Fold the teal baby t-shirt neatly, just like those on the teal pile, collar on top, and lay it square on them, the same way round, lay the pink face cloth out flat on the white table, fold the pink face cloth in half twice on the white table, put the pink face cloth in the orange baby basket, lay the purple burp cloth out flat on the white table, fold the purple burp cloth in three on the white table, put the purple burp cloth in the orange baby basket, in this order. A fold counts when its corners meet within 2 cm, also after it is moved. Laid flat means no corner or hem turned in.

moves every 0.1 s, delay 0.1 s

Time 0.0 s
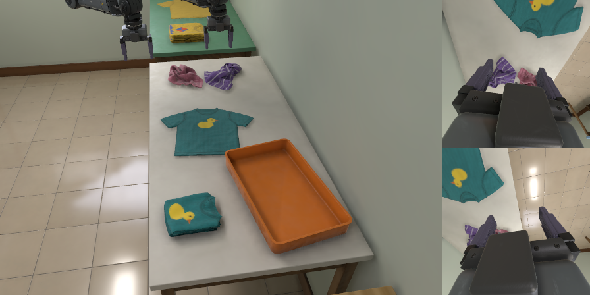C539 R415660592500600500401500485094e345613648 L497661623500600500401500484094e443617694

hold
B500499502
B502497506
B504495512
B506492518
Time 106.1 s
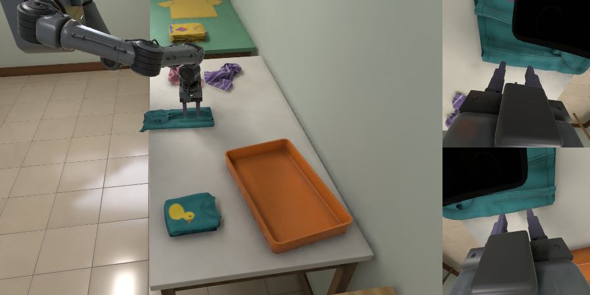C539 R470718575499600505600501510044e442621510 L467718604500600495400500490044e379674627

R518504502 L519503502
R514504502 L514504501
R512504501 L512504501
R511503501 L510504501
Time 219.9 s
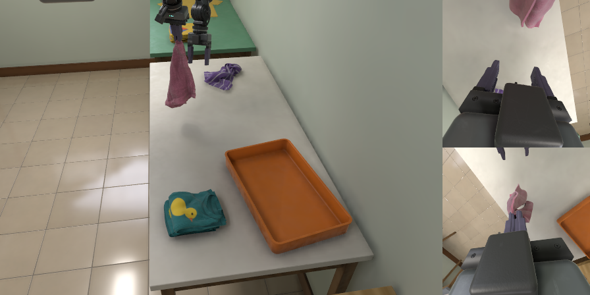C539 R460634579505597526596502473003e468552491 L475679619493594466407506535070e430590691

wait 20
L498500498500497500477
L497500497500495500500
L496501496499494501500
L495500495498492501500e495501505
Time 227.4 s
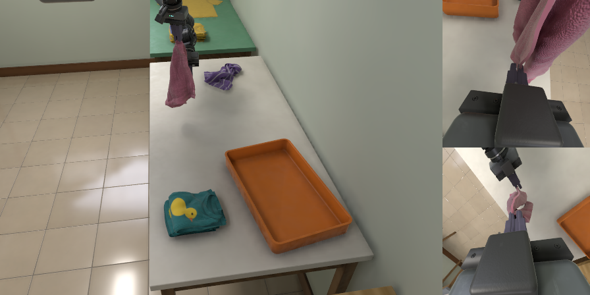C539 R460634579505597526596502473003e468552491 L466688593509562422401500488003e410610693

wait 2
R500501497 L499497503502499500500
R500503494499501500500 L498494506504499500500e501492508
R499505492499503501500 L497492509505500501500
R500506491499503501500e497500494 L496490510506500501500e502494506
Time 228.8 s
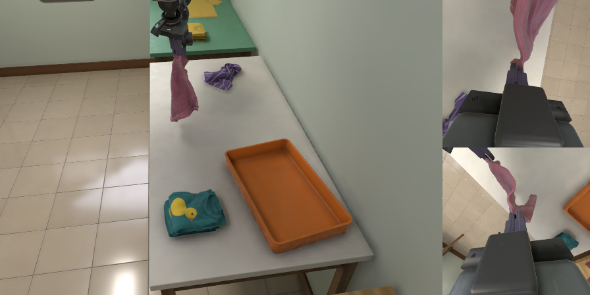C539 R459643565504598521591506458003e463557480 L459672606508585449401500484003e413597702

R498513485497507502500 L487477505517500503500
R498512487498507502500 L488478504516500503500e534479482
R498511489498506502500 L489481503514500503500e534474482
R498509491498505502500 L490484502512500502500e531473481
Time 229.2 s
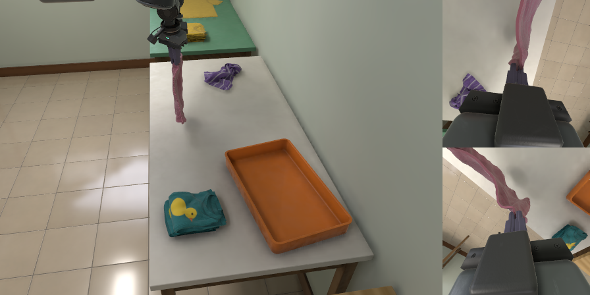C539 R458649558502599517585507449003e461560477 L453662609505596471401500484003e425589697

R498507493498504502500 L490487501510500502500e525477482
R498506494499503501500 L492489501508500502500e519482484
R499505495499502501500 L494491501507500501500e515486487
R499504496499502501500 L495493501505500501500e512487489
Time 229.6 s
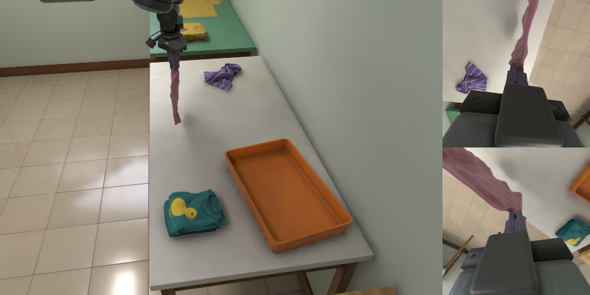C539 R457653555501599515582507443003e460561475 L449656609502599486401500484003e436579690

L497496501503500501500
hold
R500500500
hold
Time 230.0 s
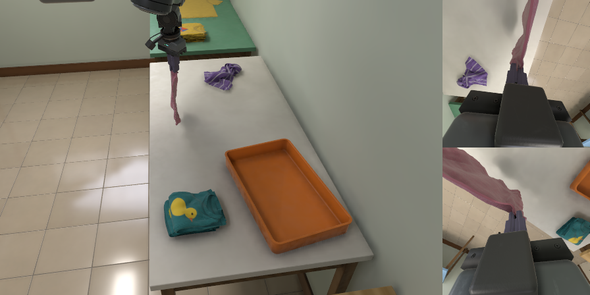C539 R457654554500599514581508442003e459562475 L448654610501600491401500484003e439576687

hold
hold
hold
hold
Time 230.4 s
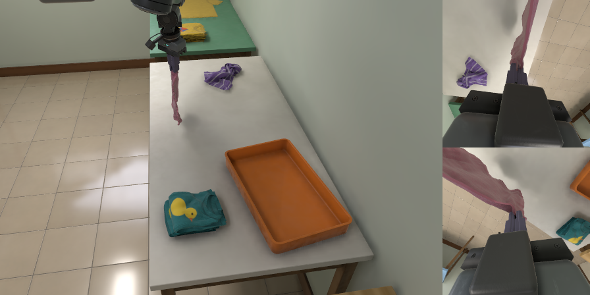C539 R457654554500599514581508442003e459562475 L448654610501600491401500484003e439576687

hold
hold
hold
hold
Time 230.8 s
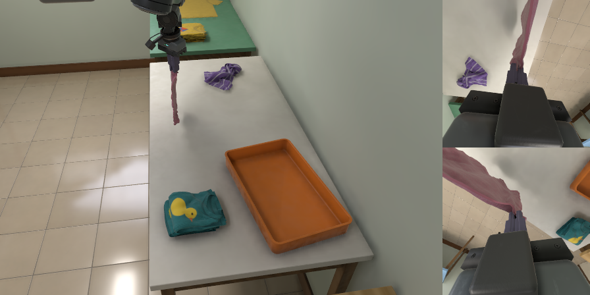C539 R457654554500599514581508442003e459562475 L448654610501600491401500484003e439576687

hold
hold
hold
hold
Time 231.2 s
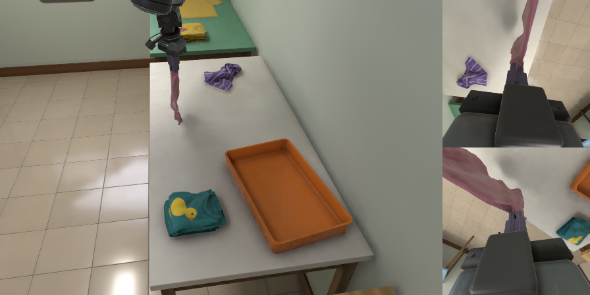C539 R457654554500599514581508442003e459562475 L448654610501600491401500484003e439576687

hold
hold
hold
hold
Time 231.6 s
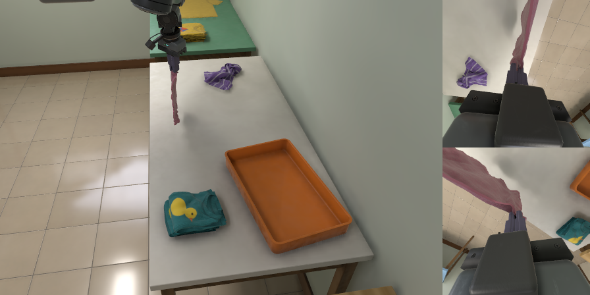C539 R457654554500599514581508442003e459562475 L448654610501600491401500484003e439576687

hold
hold
hold
hold
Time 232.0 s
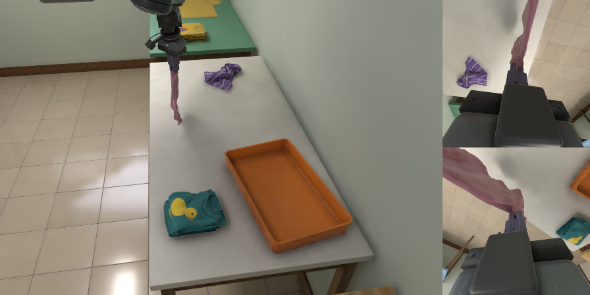C539 R457654554500599514581508442003e459562475 L448654610501600491401500484003e439576687

hold
hold
hold
R495500500 L496500499e501496500
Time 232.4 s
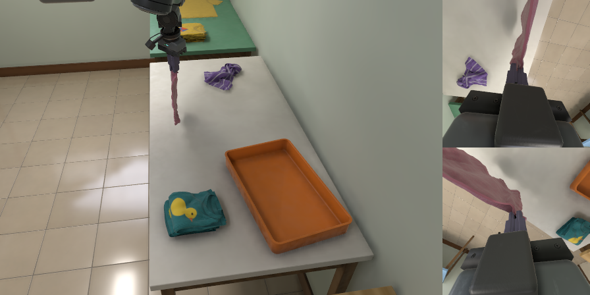C539 R457654554500599514581508442003e459562475 L448654610501600491401500484003e439576687

R490500499 L491500499e502493500
R487501499 L487500500499500500500e501491502
R486501499 L486500500e502488503
R484501499 L484501500499500500500e502488503
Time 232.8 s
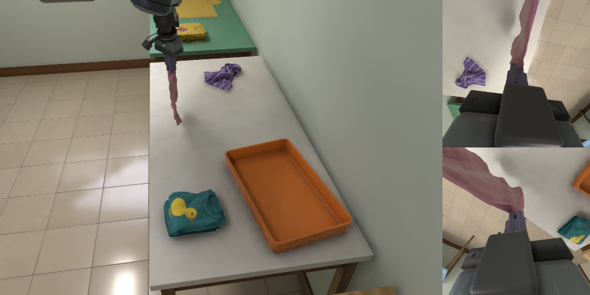C539 R453654554500599514581508442003e459562475 L444654610501600491401500484003e440573687

R482502499 L482502500e503487501
R480503500 L480503501498500500500e501487502
R479504501 L479503502e500491503
R480506502 L480505503498500499500e497499505
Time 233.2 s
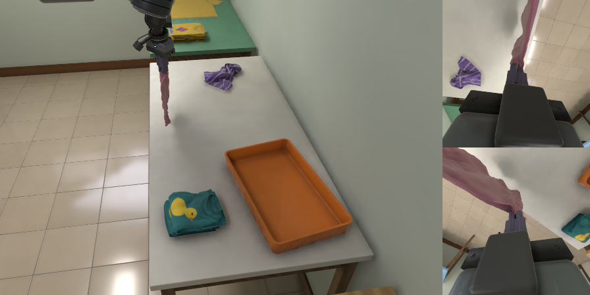C539 R445655553501599514581508442003e459564476 L437655610501599489401500484003e441568688

R483508503 L482508504
R485512506 L485512507499500500500
R488517508 L488517509
R491524509e503518513 L491524510
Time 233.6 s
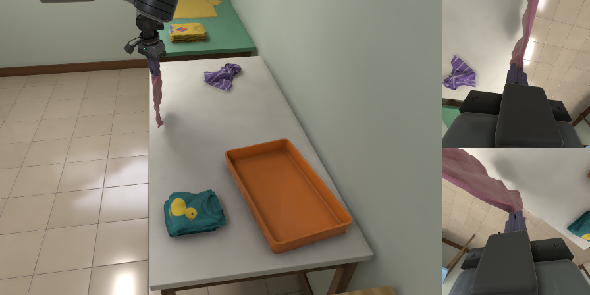C539 R438659555500599514581508442003e461568479 L429659612502599487401500485003e439569690

R494529509e502519512 L494530509
R500529506e499517507 L500530506499500501500
R508527503499500500500 L507527503
R515524502 L515524502500500502500
